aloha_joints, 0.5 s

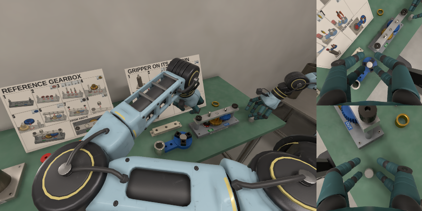R joints 51 85 -73 128 -99 49 -108, 393 -232 54, 23 39 -89, 87 -50 0, 35, tips 19 -26 130, 19 24 130, -19 24 130, -19 -24 130. L joints 88 69 -80 131 -91 68 -79, 427 141 208, 30 -38 -88, -79 -61 0, 20, tips 18 18 131, 19 -18 131, -19 -17 131, -19 18 131. Torso joints 656. Base. Camera 71 406 588, 70 -27 -66, -38 -93 -3
[1.531, 1.196, -1.395, 2.291, -1.590, 1.190, -1.375, 0.18, 0.018, 0.018, 0.131, 0.019, -0.018, 0.131, -0.019, -0.017, 0.131, -0.019, 0.018, 0.131, 0.882, 1.475, -1.269, 2.240, -1.720, 0.860, -1.893, 0.31, 0.019, -0.026, 0.130, 0.019, 0.024, 0.130, -0.019, 0.024, 0.130, -0.019, -0.024, 0.130, 0.656, 0.000, 0.000, 0.000]

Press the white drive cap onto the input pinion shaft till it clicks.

[1.531, 1.197, -1.395, 2.292, -1.592, 1.190, -1.374, 0.18, 0.018, 0.018, 0.131, 0.019, -0.018, 0.131, -0.019, -0.018, 0.131, -0.019, 0.018, 0.131, 0.843, 1.453, -1.296, 2.208, -1.763, 0.812, -1.892, 0.29, 0.019, -0.022, 0.132, 0.019, 0.021, 0.131, -0.019, 0.021, 0.131, -0.019, -0.022, 0.131, 0.656, 0.000, 0.000, 0.000]
